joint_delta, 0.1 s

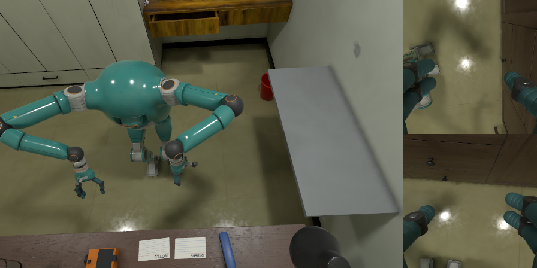R joints 133 80 -122 139 -137 57 9, 475 -209 741, 49 5 -87, 11 -99 0, 79, tips 0 -49 146, 12 47 147, -12 47 147. L joints 124 89 -83 121 -76 85 48, 451 251 856, 1 -1 -100, 98 -20 1, 78, tips 0 48 145, 12 -47 147, -12 -47 147. Torso joints 322. Base. Camera 858 371 1840, -53 -1 -85, 5 100 -5

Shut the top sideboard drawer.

done
